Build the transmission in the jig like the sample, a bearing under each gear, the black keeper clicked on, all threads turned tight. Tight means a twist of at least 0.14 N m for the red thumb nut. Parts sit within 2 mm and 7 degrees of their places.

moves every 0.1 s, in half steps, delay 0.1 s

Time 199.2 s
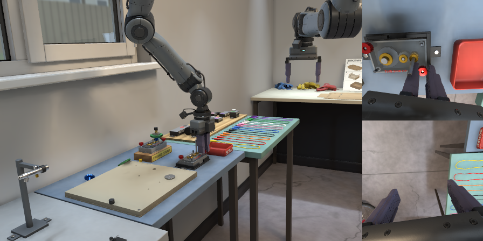C512 R616537566500600500408500540094e607487476 L519600564500600501573499568027e470479535

L500500500500414500500
L501502497500396500500
L500500500500394500500
L498500501500394500500
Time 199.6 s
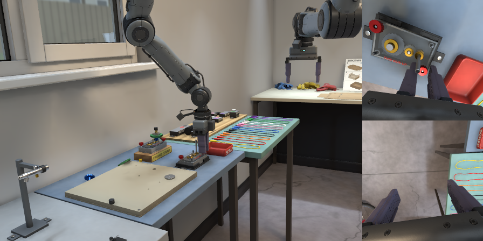C512 R616537566500600500408500540094e607487476 L520600563500600500518500598024e470483527

L500500500500394500500
L501500497500394500500
L500500500500402500476
L498502501500438500500
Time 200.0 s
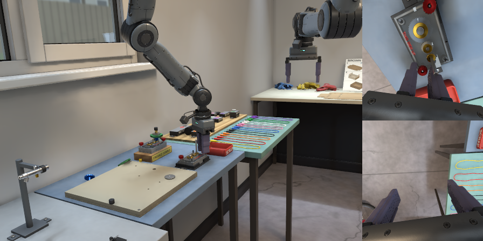C512 R616537566500600500408500540094e607487476 L520600563500600500440500580024e472488516

L500502500501484502500
L501500502501542502500
L501500502500588500500
L501500502500604500500
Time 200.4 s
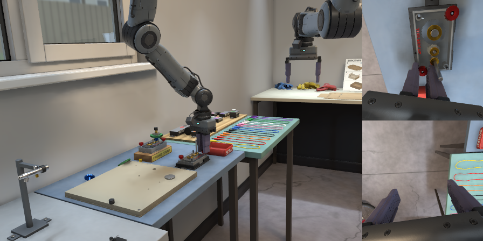C512 R616537566500600500408500540094e607487476 L519600563499600500445499583018e471487520

L500500500500606500500
L502500499500606500500
L502500499500606500500
L500500500500608500500
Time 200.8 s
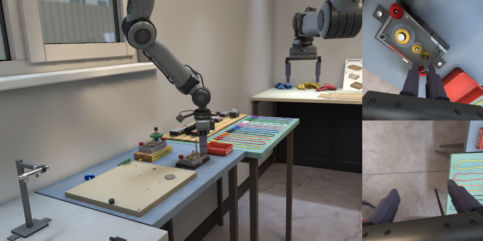C512 R616537566500600500408500540094e607487476 L520600564500600500523500597018e470482530

L498500501500600500510
L498500501500562500506
L498500501500516500500
L500500500500460500500
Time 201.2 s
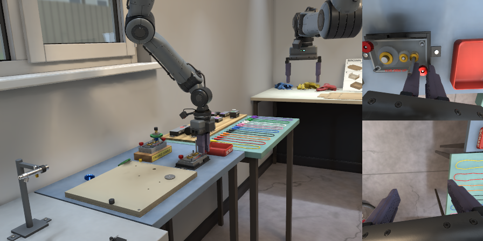C512 R616537566500600500408500540094e607487476 L519600564500600500573500569025e470479535

L502500499500416500500
L501500497500398500500
L500500500500394500500
L498500501500394500500
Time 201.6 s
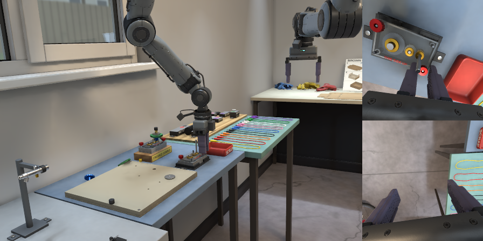C512 R616537566500600500408500540094e607487476 L520600563500600500518500598023e470483527

L500500500500394500500
L500500500501394502500
L500500500501402502477
L500500500500438500500
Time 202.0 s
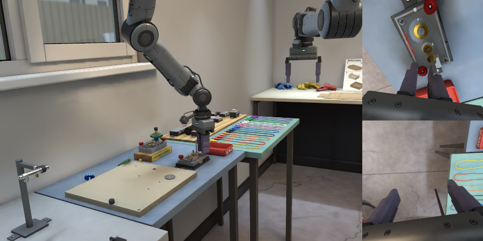C512 R616537566500600500408500540094e607487476 L519600563499600500441500581023e472488516

L500500500500484500500
L501500502502540499500
L501500502502586499500
L500500500500604500500
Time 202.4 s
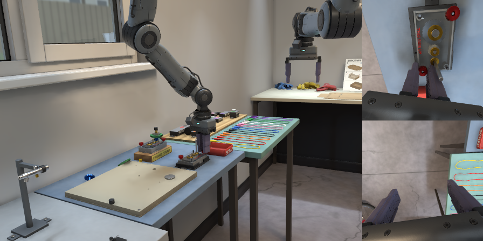C512 R616537566500600500408500540094e607487476 L519600564500600500444499583018e471486519

L500500500500608500500
L500500500500608500500
L500500500500606500500
L500500500500608500500
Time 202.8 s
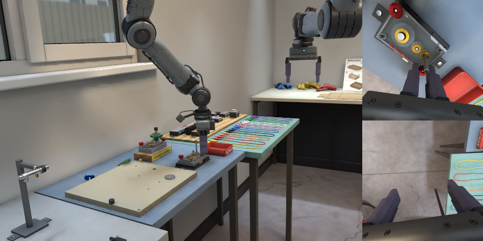C512 R616537566500600500408500540094e607487476 L520600564500600501523499597018e470482530

L500500500501600502500
L498500501501560502500
L500500500500520500500
hold
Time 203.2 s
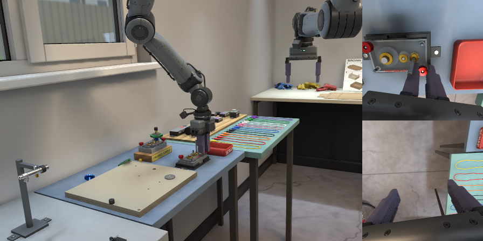C512 R616537566500600500408500540094e607487476 L519600564500600501572500569017e470479535

hold
L500500500500502500510
L500500500500496500507
L500500500500464500500
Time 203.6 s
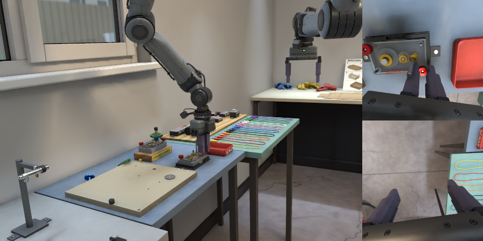C512 R616537566500600500408500540094e607487476 L519600564500600501573500568017e470479535

L500500500500428500500
L499500498500412500500
L499500498500410500500
L500500500500412500500
